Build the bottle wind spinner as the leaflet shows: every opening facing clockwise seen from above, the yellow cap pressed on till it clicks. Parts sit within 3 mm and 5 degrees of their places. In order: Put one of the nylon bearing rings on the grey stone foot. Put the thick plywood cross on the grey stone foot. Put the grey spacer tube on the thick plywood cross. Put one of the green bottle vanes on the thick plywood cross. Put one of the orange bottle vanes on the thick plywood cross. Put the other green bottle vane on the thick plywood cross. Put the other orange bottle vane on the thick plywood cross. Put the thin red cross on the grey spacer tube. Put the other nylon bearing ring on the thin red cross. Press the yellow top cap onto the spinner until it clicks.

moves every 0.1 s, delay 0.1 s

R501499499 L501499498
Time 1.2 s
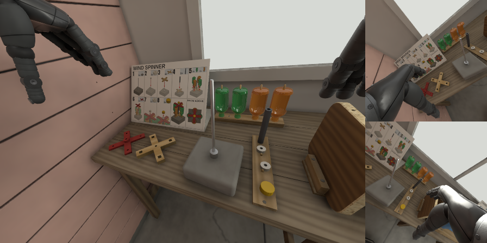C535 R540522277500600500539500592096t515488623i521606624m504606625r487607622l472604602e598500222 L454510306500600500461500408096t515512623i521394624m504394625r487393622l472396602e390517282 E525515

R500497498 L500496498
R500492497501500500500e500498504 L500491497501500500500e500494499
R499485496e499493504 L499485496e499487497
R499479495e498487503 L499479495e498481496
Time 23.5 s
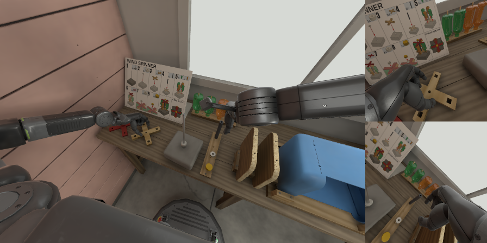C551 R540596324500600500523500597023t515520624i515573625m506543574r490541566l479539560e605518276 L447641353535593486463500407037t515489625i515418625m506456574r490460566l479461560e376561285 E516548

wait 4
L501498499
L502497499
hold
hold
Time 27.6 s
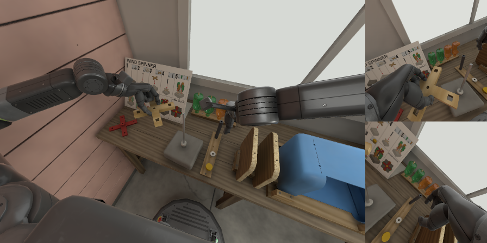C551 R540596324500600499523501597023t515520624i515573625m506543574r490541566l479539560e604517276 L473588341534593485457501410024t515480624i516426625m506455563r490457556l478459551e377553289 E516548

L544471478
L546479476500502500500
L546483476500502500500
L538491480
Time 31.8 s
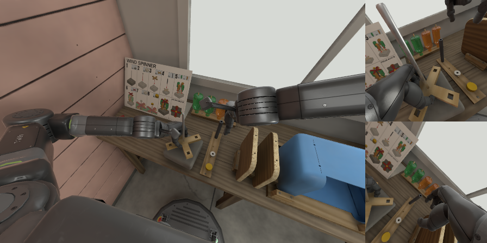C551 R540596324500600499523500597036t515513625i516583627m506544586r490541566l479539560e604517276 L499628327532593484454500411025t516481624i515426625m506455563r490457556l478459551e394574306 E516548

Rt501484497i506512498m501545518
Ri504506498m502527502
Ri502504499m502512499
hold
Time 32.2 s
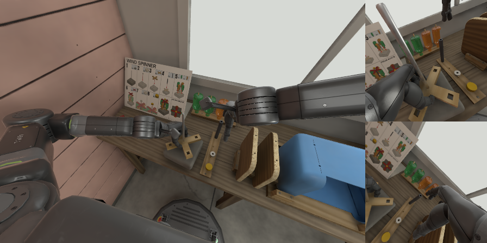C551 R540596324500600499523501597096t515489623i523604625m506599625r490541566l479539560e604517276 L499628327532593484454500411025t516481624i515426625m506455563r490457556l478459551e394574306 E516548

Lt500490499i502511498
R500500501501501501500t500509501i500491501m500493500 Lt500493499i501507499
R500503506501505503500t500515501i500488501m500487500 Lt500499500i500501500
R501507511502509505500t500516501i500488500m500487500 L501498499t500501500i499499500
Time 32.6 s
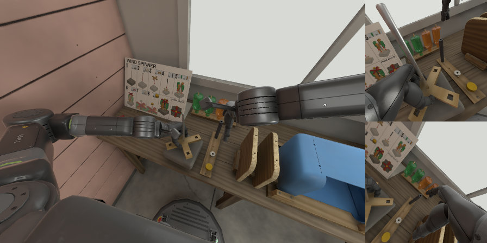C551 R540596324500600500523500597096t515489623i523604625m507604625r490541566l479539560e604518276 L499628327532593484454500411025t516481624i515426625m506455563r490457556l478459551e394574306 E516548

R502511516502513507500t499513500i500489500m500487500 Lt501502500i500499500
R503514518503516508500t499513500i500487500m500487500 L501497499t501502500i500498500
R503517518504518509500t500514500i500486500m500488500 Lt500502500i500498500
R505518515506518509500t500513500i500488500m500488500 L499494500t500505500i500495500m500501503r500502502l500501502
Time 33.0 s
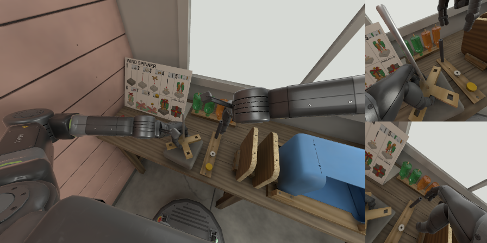C551 R540600330491600503539501592065t515508624i523588625m507587625r490541566l479539560e603522279 L500627327532593484454500411029t516483624i515423625m506455563r490457556l478459551e394574306 E516548

R506520511506519509500t500511500i500488500m500488500 L496487501501500501500m500501506r500501504l501503503
R508521507507518509500t500501500i500499500m500499500 L488480505502501503500t499503500m500500507r500503505l500502505
R509522502507518508500i501500500m500500501 L474478511503501506500m500500506r500501506l500501503
R511524498508518508500t500502500i500497500m500497500 L460480515504501509500m500500506l500500502
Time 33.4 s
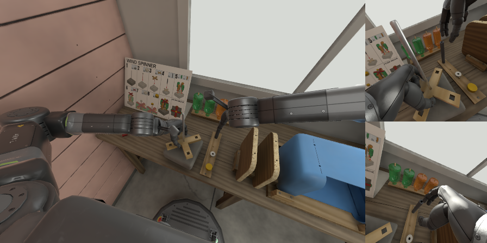C551 R541608336481597514560500580038t515521624i523574625m507574625r490541566l479539560e603531282 L498623328531594485454501411035t516487624i515419625m506456568r490459559l479461554e393571305 E516548

R512526495508518507500i500497500m500497500 L451482515505502510500r500500504l501500502
R513527493508518507500t500501500i500499500m500499500e502525503 L448485513506502511500
R512527492508518507500t501500500i500500501m500499500 L447486512506502511500r500500502l501500502
R510526494508517506500t500506499i500496500m500496499r500500499l500500499 L448487512506502511500l500500502
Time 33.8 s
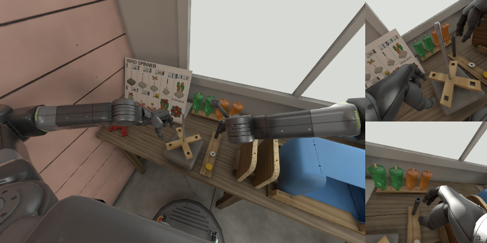C551 R546618336477593529578500563036t515522624i524573625m507573625r490541566l479539560e605541284 L479617334518598490452500412035t515488624i515419625m506456574r490460564l479461557e383562296 E516548

R506525498506513504500t500501500i500499500m500499500r500499500l500500501 L449487512506502510500r500500501
R503523503504508502500t500503500i500497499m500499500l500500501 L454488511505501509500
R499520507t500499501i500499500r500500501l500500501 L464491508504501508500
R498516507i500499500m500499500 L477494505
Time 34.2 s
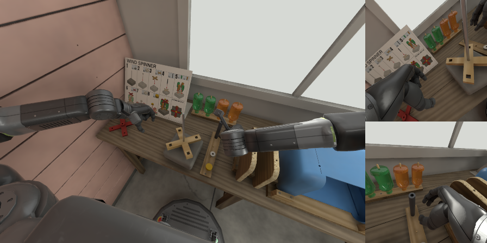C551 R549628336478589541588500548033t515524624i524571625m507571625r490540566l479539560e603551286 L459612339505600498450501414035t515488624i515419625m506456574r490460566l478461559e374555283 E516548

R499509505t500499500 L490496503501500503500
L497498501
hold
hold
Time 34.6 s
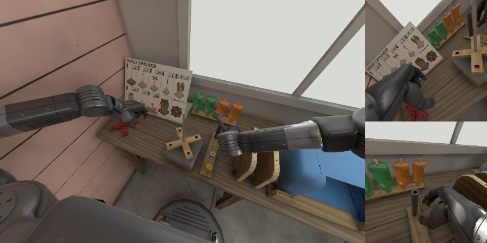C551 R548633338478588541588500547032t515523625i524570625m507570625r490540566l479539560e602554287 L452611341500600500449500414035t515488624i515419625m506456574r490460566l478461559e373554280 E516548

R497504504
R495509510
R493513514 L501499499
R494512514t500503500i500497500m500498500
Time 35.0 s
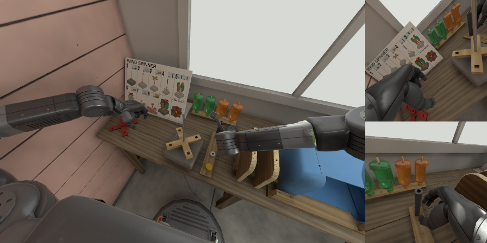C551 R546635340478588541588500547033t515523624i524570625m507570625r490540566l479539560e600556288 L452611341500600500449500414035t515488624i515419625m506456574r490460566l478461559e373554280 E516548

R495509510t500505500i500495500m500495500
R498505506i500495500
Rt500505500i500495500m500495500
Rt500504500i500495500m500495500
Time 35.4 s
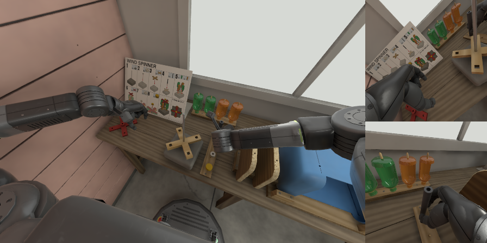C551 R545639344478588541588500547024t515527624i524565625m507566625r490540566l479539560e597559290 L452611341500600500449500414035t515488624i515419625m506456574r490460566l478461559e373554280 E516548

R500499499t500504500i500495500m500495500
Rt500504500i500495500m500495500
Rt500504500i500495500m500495500
Rt500502500m500495500
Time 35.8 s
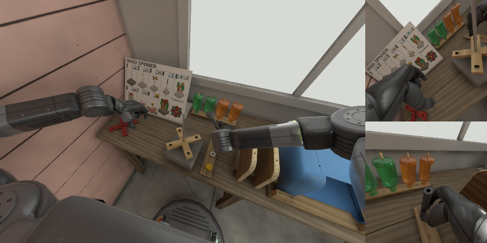C551 R544639344478588541588500547014t515532625i524560626m507560625r490540566l479539560e596559290 L452611341500600500449500414035t515488624i515419625m506456574r490460566l478461559e373554280 E516548

Ri500498500m500499500
Rt500507498i499496499m499498499r500500499l500500499
Rt501513496i499494497m499496497r500500497l501500497
R501494499t501516495i498492497m499494497
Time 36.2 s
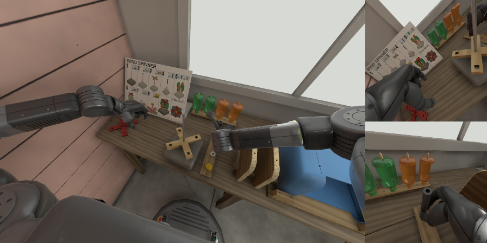C551 R544639344478588541588500547012t515532625i524559626m506559626r490540566l479539560e596559290 L452611341500600500449500414035t515488624i515419625m506456574r490460566l478461559e373554280 E516548

R501484499t502514495r500500497
R501474500t502514495i498491497m500493497r500500497l501500497
R500469499t502514496
R499467499r500500497
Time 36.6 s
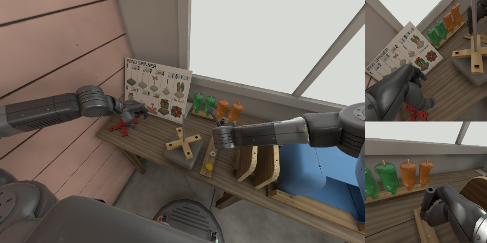C551 R545632344478588541588500547010t515534624i524559626m506559625r490540562l479539556e597556289 L452611341500600500449500414035t515488624i515419625m506456574r490460566l478461559e373554280 E516548

R497466497500498500500r500500497l500500498
R491463495500494499500
R481456492499489499500r500501497l500500498e499468498
R474451489498486499500
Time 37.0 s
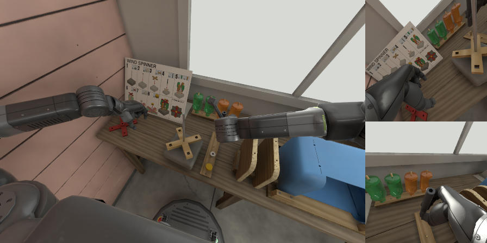C551 R542619343477589540586499551010t515534624i524559626m506559625r491540559l479539554e599547288 L452611341500600500449500414035t515488624i515419625m506456574r490460566l478461559e373554280 E516548

R471449488498484499500
R471450487498484498500r499501499l500501499
R471448488498484498500
R470448488498484498500
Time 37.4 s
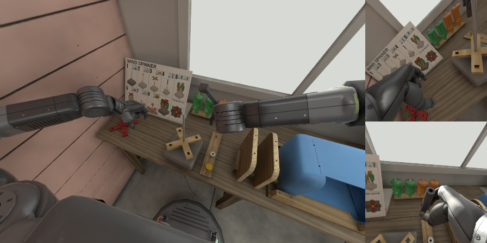C551 R530599339471590532573499568010t515534624i524559626m506559625r490541557l479540552e598534287 L452611341500600500449500414035t515488624i515419625m506456574r490460566l478461559e373554280 E516548

R469449488498484499500r500501499l500501499
R468451487498484498500
R467452486498484498500
R464456485498484498500
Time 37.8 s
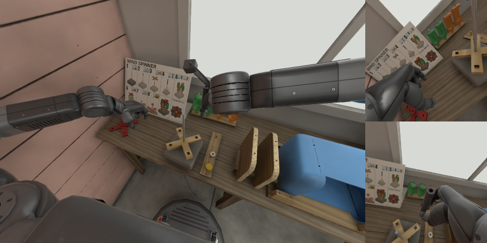C551 R518580334468592523557499582010t515534624i524559626m506559625r490542556l478541551e595522285 L452611341500600500449500414035t515488624i515419625m506456574r490460566l478461559e373554280 E516548

R462462484499484498500e481477498
R466475486499486499500e480484501
R476492490499491499500
R488503495500496500500
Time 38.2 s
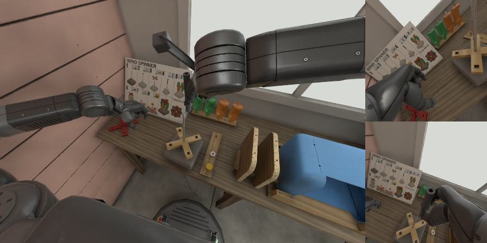C551 R504567328466593515540500592010t515534624i524559626m506559625r490542556l478541551e588513284 L452611341500600500449500414035t515488624i515419625m506456574r490460566l478461559e373554280 E516548

hold
R501501499
hold
hold
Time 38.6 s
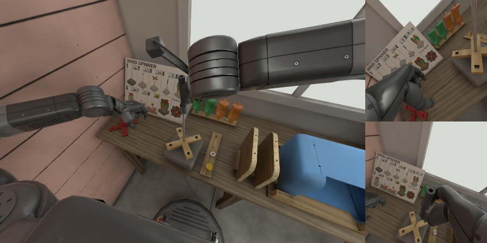C551 R502569327466593514538499593010t515534624i524559626m506559625r490542556l478541551e586514285 L452611341500600500449500414035t515488624i515419625m506456574r490460566l478461559e373554280 E516548

hold
R501500499500500502500
R501500499500500503500
R502500498500500504500
R502500498501500503500
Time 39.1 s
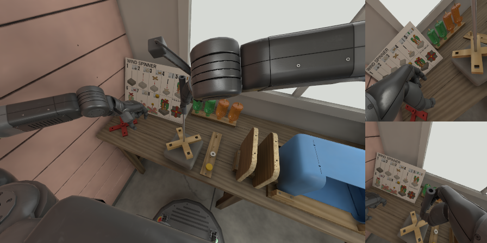C551 R502569327464592514538500593010t515534624i524559626m506559625r490542556l478541551e587514285 L452611341500600500449500414035t515488624i515419625m506456574r490460566l478461559e373554280 E516548

R501502498501500503500
R501503499
R501505499500500502500
R501506499
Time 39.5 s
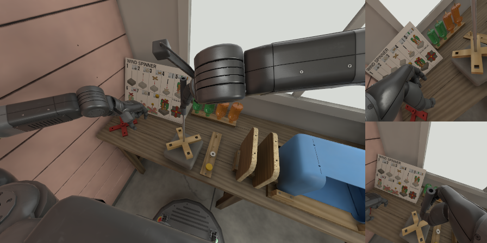C551 R502570326461591515538501593010t515534624i524559626m506559625r490542556l478541551e589516285 L452611341500600500449500414035t515488624i515419625m506456574r490460566l478461559e373554280 E516548

hold
R501501499
hold
hold
R501506499
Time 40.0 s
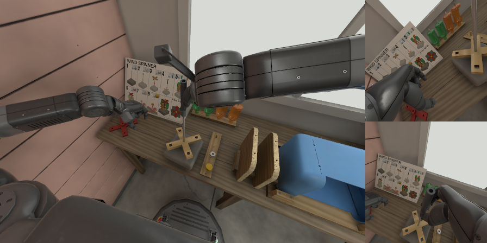C551 R502572326460590515538501593010t515534624i524559626m506559625r490542556l478541551e589517286 L452611341500600500449500414035t515488624i515419625m506456574r490460566l478461559e373554280 E516548

R501515499501500499500
R501526499
R501534500
R501540499
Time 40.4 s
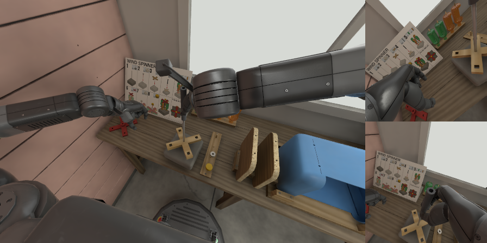C551 R502579326461591516538500593010t515534624i524559626m506559625r490542556l478541551e588519287 L452611341500600500449500414035t515488624i515419625m506456574r490460566l478461559e373554280 E516548

R501545499
R501545499
R501546499
R501545499
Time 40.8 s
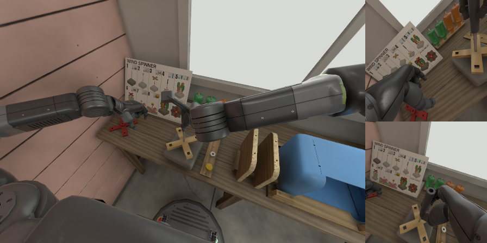C551 R502596326461591516538500593010t515534624i524559626m506559625r490542556l478541551e587529292 L452611341500600500449500414035t515488624i515419625m506456574r490460566l478461559e373554280 E516548

R501542499t503514496r500501499l500501500e494524508
R501532500
R500522499
R500515499
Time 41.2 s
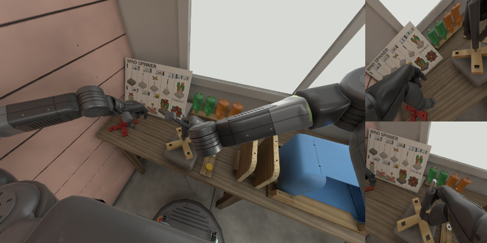C551 R502612326461591516538500593010t515533624i524559626m506558625r490543556l478542551e585539295 L452611341500600500449500414035t515488624i515419625m506456574r490460566l478461559e373554280 E516548

R501511499
R501506499
hold
hold
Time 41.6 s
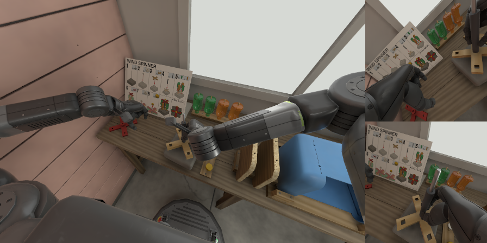C551 R502616326461591516538500593010t516533624i524559626m506558625r490543556l478542551e584543296 L452611341500600500449500414035t515488624i515419625m506456574r490460566l478461559e373554280 E516548

hold
Rt501507498i499495499m500497499
R501498500t500499500i500499500m500499500
R501497500i500501500m500501500
Rt500498500i500502500m500502500
R501497499t500499500i500503500m500503500
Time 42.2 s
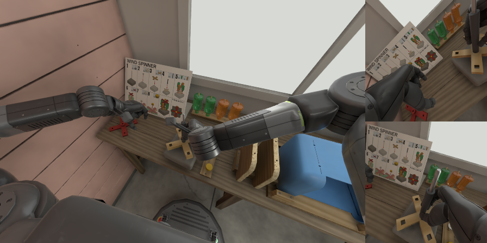C551 R502616326461591516538500593013t515531625i524560626m506559625r490543556l478542551e584543296 L452611341500600500449500414035t515488624i515419625m506456574r490460566l478461559e373554280 E516548

R502497498t500498500i500503500m500503500
R509495496t500493500i500508500m500508500r500499504l501498502
R518493494t500499500i500502500m500502500r500499503l500499503
R525490497500499499500t500495500i500505499m500506500r500498507l501498506
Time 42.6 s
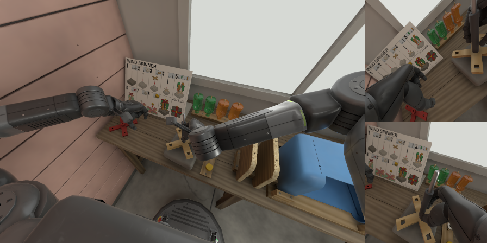C551 R503615326461591516538500593020t515529625i524564626m506563625r490543556l478542551e585542295 L452611341500600500449500414035t515488624i515419625m506456574r490460566l478461559e373554280 E516548

R526489504499499498500t500492500i500508499m500509500r500499504
R525489521498498495500t500486500i500515500m500515500l500500503
R523489538497497492500t500483500i500518500m500518500r500500502l500500502
R522489549496496490500t500484500i500516500m500516500l500500502
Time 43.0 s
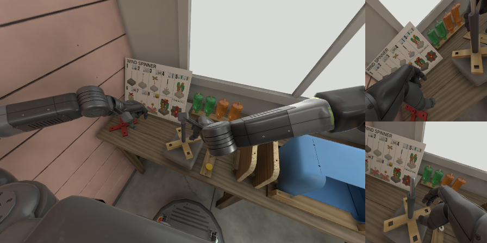C551 R512611328463592514537500593038t515520625i524573625m506573625r490541562l479540557e593538291 L452611341500600500449500414035t515488624i515419625m506456574r490460566l478461559e373554280 E516548

R522489552496495490500r500500502l501499502
R523489552497496490500r500500502
R524488551497496490500
R523488550498496490500e485492505
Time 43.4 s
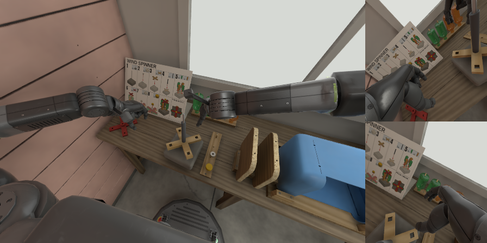C551 R521607348475597507531501595069t515505625i524589625m506589625r490541564l479539559e592532290 L452611341500600500450500414035t515488624i515419625m506456574r490460566l478461559e373554280 E516548

R522488550498495490500r500499501
R522489551498495490500
R522490550498496490500
R520493545499496490500
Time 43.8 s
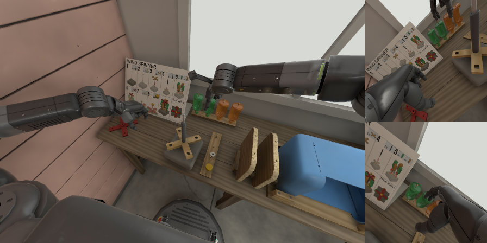C551 R530604368488599502525501597070t515504625i524589625m506589625r490540566l479539559e586531292 L452611341500600500449500414035t515488624i515419625m506456574r490460566l478461559e373554280 E516548

R518498538499497491500
R512507524
R506513511500499498500
R502511502
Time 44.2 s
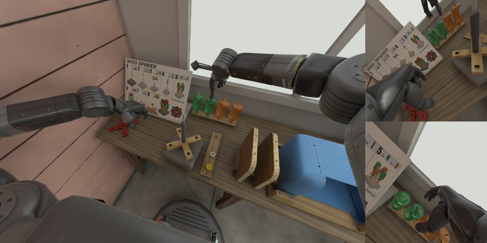C551 R537603383499600500521501598070t515504625i524589625m506589625r490540566l479539559e578536296 L452611341500600500449500414035t515488624i515419625m506456574r490460566l478461559e373554280 E516548

hold
R501499499
hold
hold
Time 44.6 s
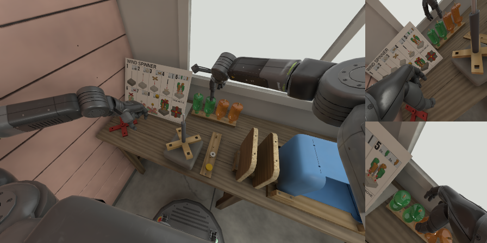C551 R537606384500600500521500598070t515504625i524589625m506589625r490540566l479539559e577538297 L452611341500600500449500414035t515488624i515419625m506456574r490460566l478461559e373554280 E516548

R500508498
R501517498
R501523498
R501521499501501499500t500501500i500497500m500497500
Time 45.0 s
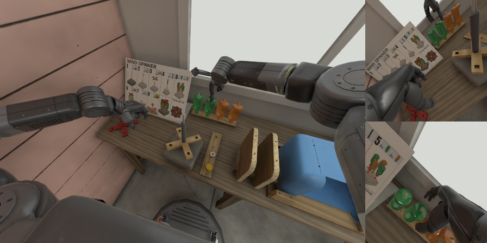C551 R538611384500600500521500598070t515504625i524589625m506589625r490540566l479539559e577539297 L452611341500600500449500414035t515488624i515419625m506456574r490460566l478461559e373554280 E516548

R501515499t500503500i500495500m500495500
R500510499m500495500
Rt500503500i500495500m500495500
Rt500503500i500495500m500495500
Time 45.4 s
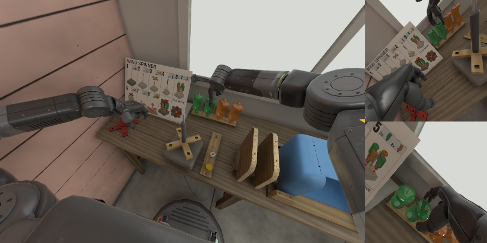C551 R538616384501600501521499598063t515507625i524585625m506585625r490540566l479539559e576543298 L452611341500600500449500414035t515488624i515419625m506456574r490460566l478461559e373554280 E516548

Rt500503500i500495500m500495500
Rt500503500i500495500m500495500
Rt500503500i500495500m500495500
Rt500504500i500495500m500495500
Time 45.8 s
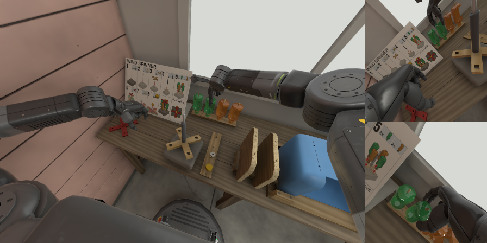C551 R538617384501600501521499598055t515509625i524579625m506579625r490540566l479539559e576543298 L452611341500600500449500414035t515488624i515419625m506456574r490460566l478461559e373554280 E516548

R501499498t500499500i500499500m500499500
Rt500505500i499498500m500498500r500500499
Rt500512499i499496499m500496499r500500497l500500498
R501493499t501516498i499494499m500494498
R501484499r500500497l501500497
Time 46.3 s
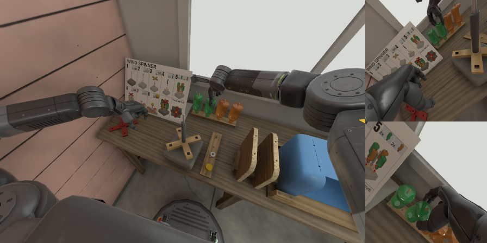C551 R538616384501600501521499598052t515510625i524577625m506577626r490540565l479539559e576543298 L452611341500600500449500414035t515488624i515419625m506456574r490460566l478461559e373554280 E516548

R500474497t501515498i499491499m500491498r500500497
R498470492500501501500i499490499l501501497
R494470481500504500500r500500497
R489472466500508500500i500492499r500500497l500500498
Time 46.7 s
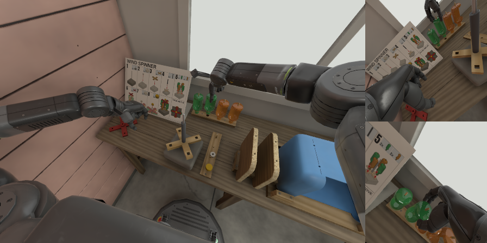C551 R537609383500600501522499598048t515513624i523576625m506576625r491540561l480539556e577538297 L452611341500600500449500414035t515488624i515419625m506456574r490460566l478461559e373554280 E516548

R486475453500511500500l500500498
R487477446500512500500r499501497l500500498e506465487
R489479444499512500500e503467487
R490480443499512500500e501469487
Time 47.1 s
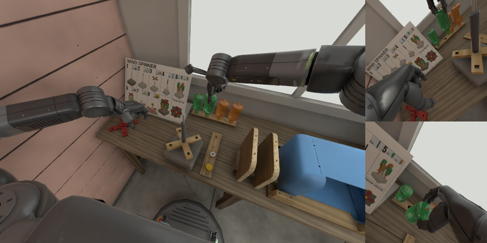C551 R532599368500600501534499594048t515513624i524575625m506575625r491540558l479540553e581526293 L452611341500600500449500414035t515488624i515419625m506456574r490460566l478461559e373554280 E516548

R491480444499512500500r500501499l500501499
R490482444499512500500
R487483443499513500500
R484484444499513500500r500502499l500501499
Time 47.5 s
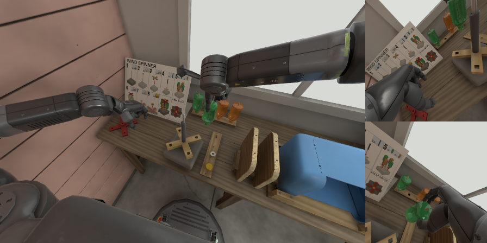C551 R528591346500600501549499587048t515513624i524575625m507575625r490541557l479541552e581514288 L452611341500600500449500414035t515488624i515419625m506456574r490460566l478461559e373554280 E516548

R478487445499513500500
R472491448499513500500e468484499
R466497453499513500500e462495506
R461502460499512500500e462516517
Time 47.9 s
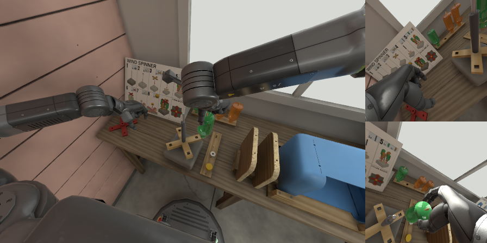C551 R520586325500600501563499577048t515513624i524575625m507575625r490543556l478542551e574507286 L452611341500600500449500414035t515488624i515419625m506456574r490460566l478461559e373554280 E516548

R466508471499509500500e469532523
R478513482499506500500e480534521
R490512492e491526514
R497507497e496514507
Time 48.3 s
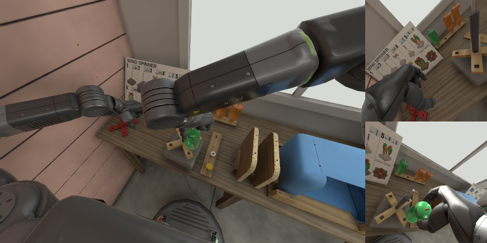C551 R508588313501600501573499569048t515513624i524575625m507575625r490543556l478542551e563515292 L453611341500600500449500414035t515488624i515419625m506456574r490460566l478461559e373554280 E516548

Re498504502
hold
hold
R501501499499500501500e502505502
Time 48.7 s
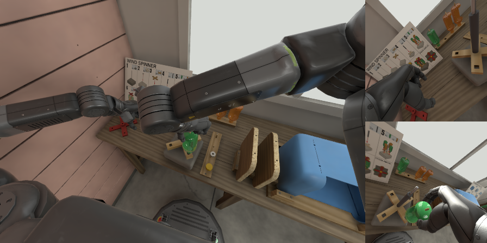C551 R507590312501600501573499568048t515513624i524575625m507575625r490543556l478542551e562518294 L453611341500600500449500414035t515488624i515419625m506456574r490460566l478461559e373554280 E516548

R501502499499499502500e504511504
R501503499e503514505
R501504500e503513505
R501505500
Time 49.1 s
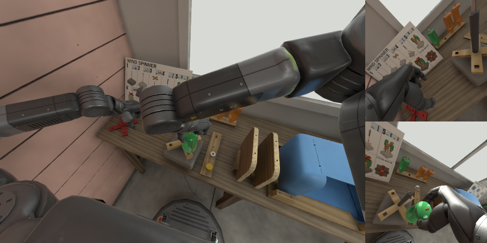C551 R507591312499600500573501569048t515513624i524575625m507575625r490543556l478542551e564521295 L453611341500600500449500414035t515488624i515419625m506456574r490460566l478461559e373554280 E516548

R500504499
R500503499
hold
hold
